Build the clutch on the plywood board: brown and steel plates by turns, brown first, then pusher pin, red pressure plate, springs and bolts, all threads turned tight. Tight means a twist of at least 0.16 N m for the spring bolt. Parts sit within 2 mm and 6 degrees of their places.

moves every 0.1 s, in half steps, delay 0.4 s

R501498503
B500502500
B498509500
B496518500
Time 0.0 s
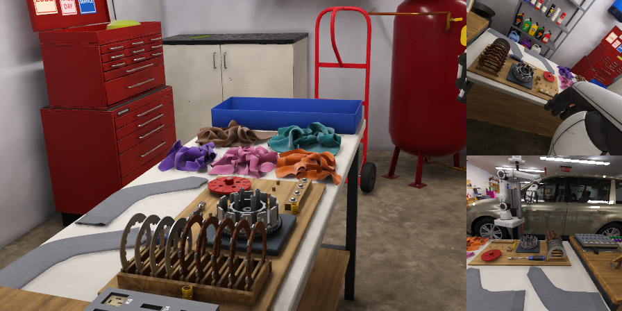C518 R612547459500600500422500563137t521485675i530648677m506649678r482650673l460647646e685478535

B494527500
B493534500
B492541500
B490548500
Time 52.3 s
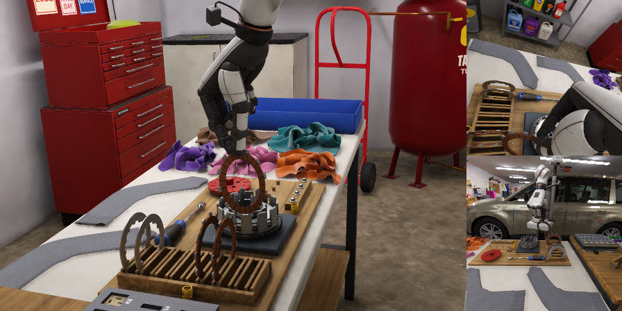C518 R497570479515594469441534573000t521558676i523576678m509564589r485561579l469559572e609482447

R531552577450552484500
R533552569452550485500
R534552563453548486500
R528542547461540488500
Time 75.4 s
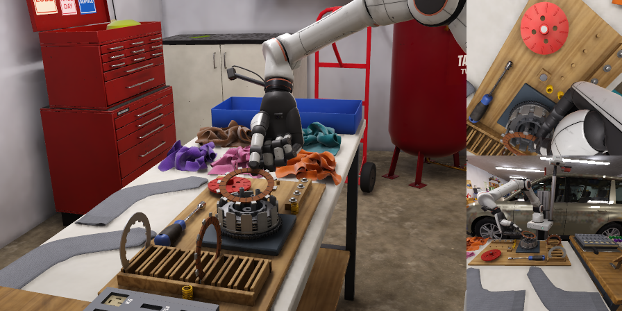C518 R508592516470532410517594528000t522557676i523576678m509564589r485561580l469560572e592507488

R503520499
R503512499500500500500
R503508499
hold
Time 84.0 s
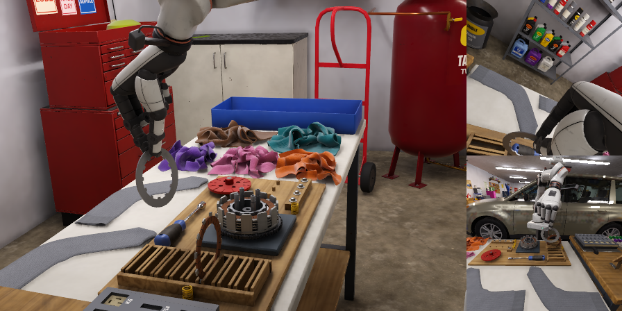C518 R460568481511599497424510564000t522558676i523575678m509564590r486560580l469560572e584495448

R583540567452554485500
R585542563452554485500
R588546561452554484500
R589546554454552484500
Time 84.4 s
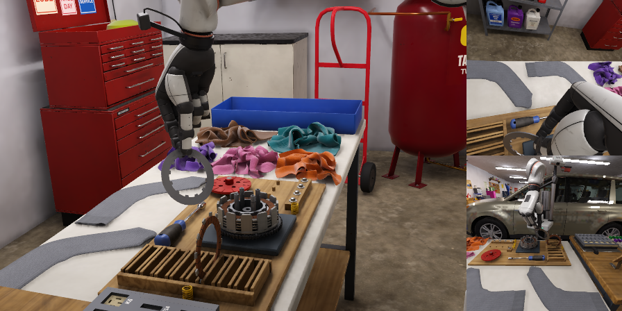C518 R476574496509588453462546580000t522558676i523575678m509564590r486560580l469560572e584498462

R590546548454552484500
R577538538460542487500
R553526524473528491500
R532516511486516493500
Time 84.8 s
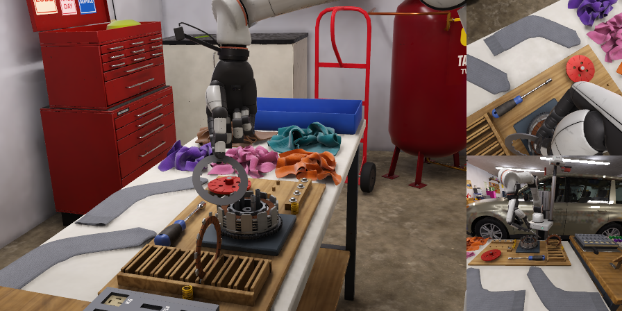C518 R491581506494568427494572569000t521558676i523575678m509564590r486560580l469560572e587499472

hold
hold
R503500499
hold
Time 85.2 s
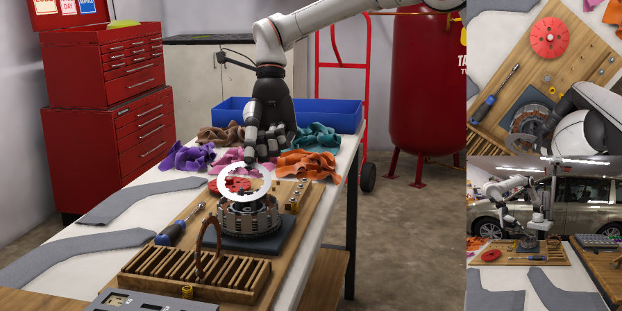C518 R505588513473547416518588543000t521558676i523575678m509564590r486560580l469560572e593501481

hold
hold
R501498498
hold
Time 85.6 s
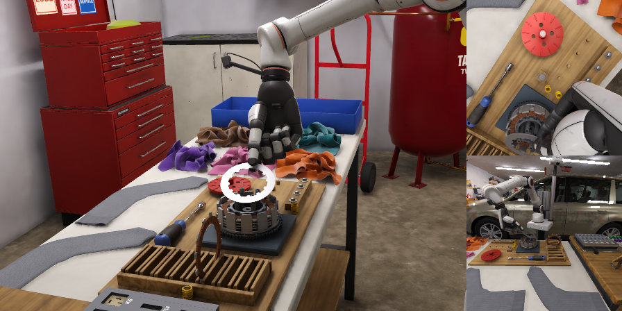C518 R507589514471546416521589541000t521558676i523575678m509564590r486560580l469560572e593501481

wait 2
R502510501493502501500
R504524502486506502500
R505538503479508501500
R505544503477508502500
R504540502484506501500
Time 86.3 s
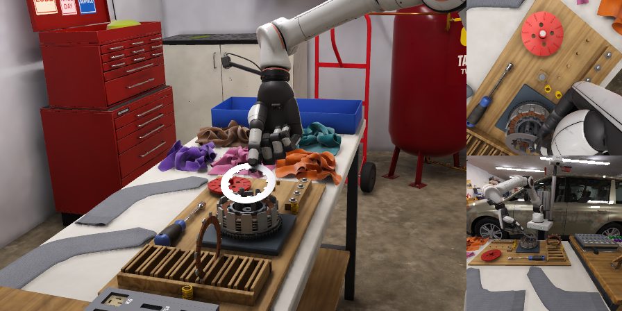C518 R507590513471544415521590539000t521558676i523575678m509564590r486560580l469560572e593502482

R504528502493504501500
R503516499
R503510499
R501502498
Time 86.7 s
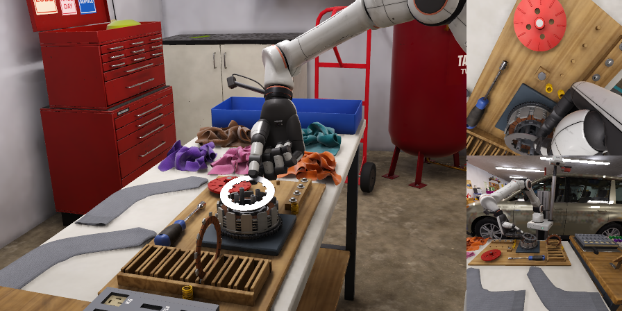C518 R507598514466531411522594525000t521558676i523575678m509564590r486560580l469560572e591508489

hold
hold
hold
Rt502509497i502491497
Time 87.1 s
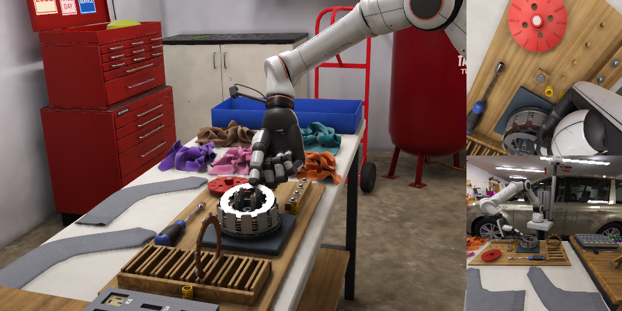C518 R507601514465530411522595524000t521558676i523575678m509564590r486560580l469560572e590509489

R500494500t501500500i500499500
R504492511t500499500i500501500
R507492523t500499500i500501500
R511496537t500499499i500502499
R512498539t500498500i499502500
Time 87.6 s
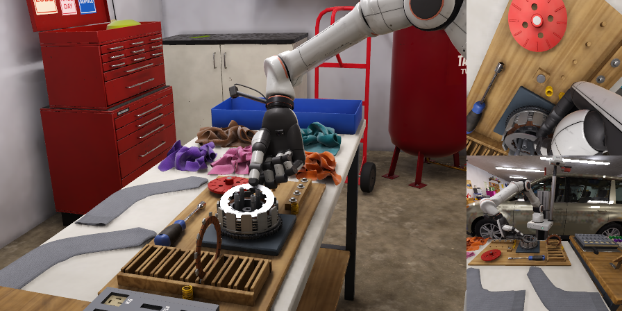C518 R507601514465530411522595524000t521557676i523576679m509564590r486560580l469560572e590509489

R510498525t500494500i499507499m500498504r500499502l501497503
Rt500495501i499506500m500499505r500497509l500498504
Rm499498510l501497508
Rm499500507r500499504l500499505
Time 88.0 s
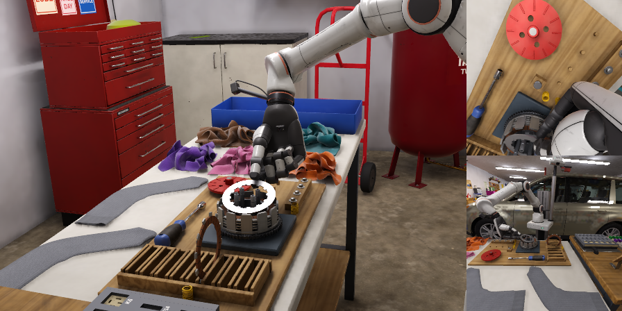C518 R509600520465531411522595524000t521555676i523577678m509564590r486560580l469560572e590511492

R503500499502500501500t501498500i500502500m499501506r500500503l501500502
R501500498508500497500t501495500i500505500m500500503r500500503l501500502
R500498496518500495500i499504500m500500503
R500498491529500492500i499503500m500500503r500500503l500500502
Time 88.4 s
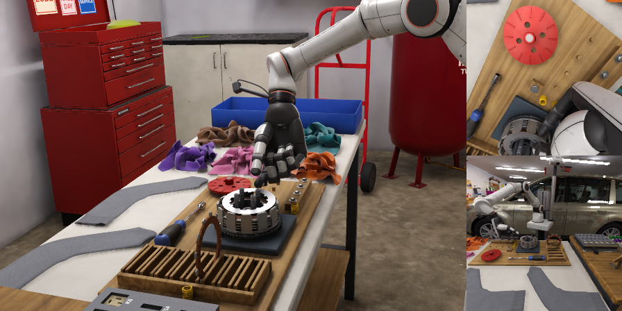C518 R509600522465530411522595524002t521550677i522584678m509562599r486557588l469556580e591512493

R502500487537500487500m500500502r500500503l500500503
R500500487542500487500m500499502
R498500486544500488500
R498500486542500487500l501499501
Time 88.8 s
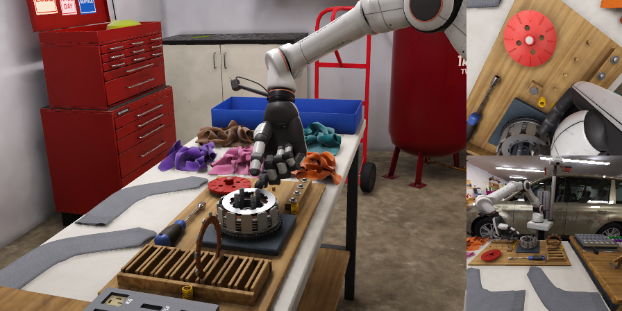C518 R509601521467542416525590535009t521545677i522588678m509563604r486557592l469556582e591507489

R500502487537500489500
R500506491524500492500
R501510494511500496500
R501510494
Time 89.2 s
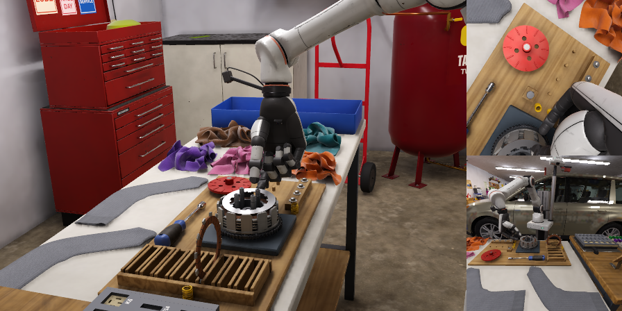C518 R509603520472569433533573560009t521545677i522588678m509562606r486557594l469556584e593498476

R501506494501500498500
R500504491
R499504488m499500500
R499502488
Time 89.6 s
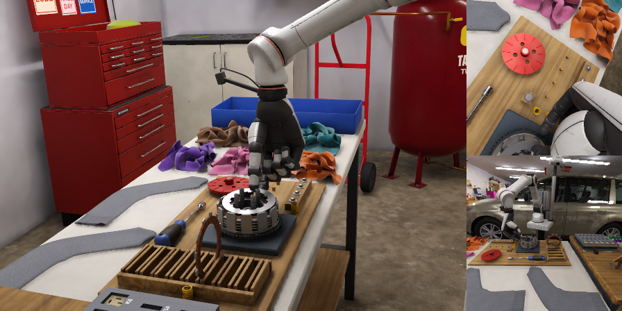C518 R509605519475577441535564568009t521545677i522588678m509562606r486557594l470555585e593496472

R501500489i501500500
R501494494
R501490498
hold
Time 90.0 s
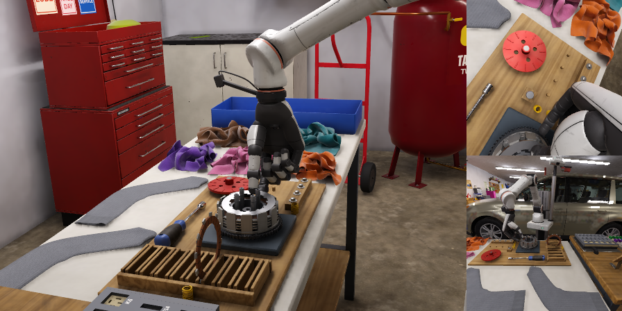C518 R508606517475577441536564568010t521544677i522588678m508562606r486557594l470555585e593496471

hold
R503498499
hold
R503496499t500504500i500498500
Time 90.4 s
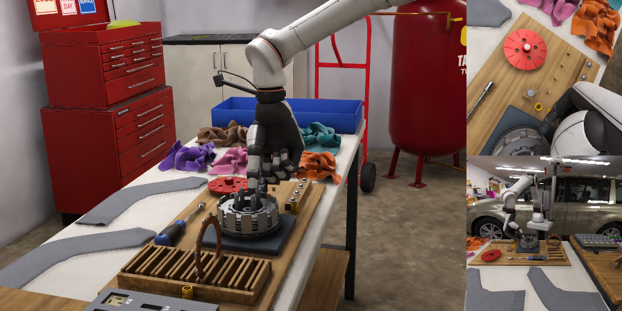C518 R508605516475577441536564568009t521545677i523588678m508562606r486557594l470555585e593495471

R502486501t500506500i501496500
R502472501t500506500i501496500
R501448498502498501500i501496500
R497432492504492502500t500505499i500496499m500500499r500500499l500500499
R490432475513478502500t500501500i499499500m500500499r500500499l500501500
R481444453519466502500t500504499i499497499
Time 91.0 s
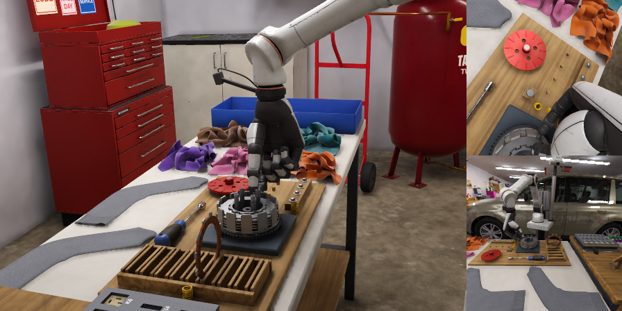C518 R508602516475577441536564568002t522550677i524584678m508562606r486557594l470555585e594495470

R470460430528452502500t500509497i500492497m501500496r500501496l501501497
R463476415534442503500t500498500i499500500m501500501r500500501l501500500
R463484406534438503500l500499501
R466486406533438505500i499504502
